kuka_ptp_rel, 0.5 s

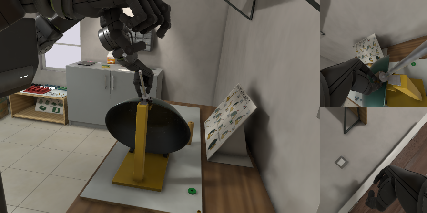R joints 73 60 -42 114 40 -69 45, 601 -283 508, 64 0 -77, 77 0 64, 10, tips 14 23 90, 14 56 92, 5 36 62, -9 34 55, -18 33 50. L joints 133 15 -132 109 91 -73 125, 509 99 317, 0 0 -100, -74 -67 0, 0, tips 12 -31 104, 14 -49 105, 6 -37 57, -8 -34 51, -17 -34 46. Torso joints 787. Base. Camera 661 -631 538, -12 94 -33, 99 15 8

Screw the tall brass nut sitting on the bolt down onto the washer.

R: PTP_REL {A1 -0.05, A2 0.10, A3 0.05, A4 -0.14, A5 0.13, A6 0.18, A7 -0.10}
L: PTP_REL {A1 -3.94, A2 16.33, A3 4.38, A4 6.99, A5 -14.47, A6 15.18, A7 -33.61}
L: GRIP(0.4)
L: SET_middle({middle_x 0.0, middle_y -0.1, middle_z -1.4})
L: SET_ring({ring_x 0.4, ring_y 0.1, ring_z -1.9})
L: SET_little({little_x -0.3, little_y -0.3, little_z -1.7})
